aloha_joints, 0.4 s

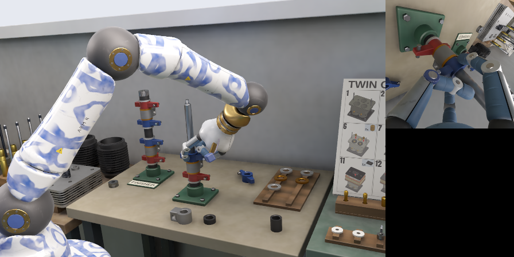R joints 35 32 17 90 33 81 -125, 508 -16 897, -5 72 -69, -5 69 72, 35, tips 0 29 102, 21 11 148, -21 12 148. Torso joints 380. Base. Camera -173 -727 1268, 66 69 -28, 70 -71 -9
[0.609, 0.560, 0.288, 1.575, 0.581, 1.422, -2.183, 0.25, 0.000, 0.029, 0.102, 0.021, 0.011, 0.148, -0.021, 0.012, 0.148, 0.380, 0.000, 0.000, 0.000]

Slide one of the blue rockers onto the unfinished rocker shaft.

[0.616, 0.545, 0.285, 1.602, 0.598, 1.398, -2.175, 0.14, 0.000, 0.029, 0.102, 0.017, 0.012, 0.146, -0.018, 0.012, 0.146, 0.380, 0.000, 0.000, 0.000]
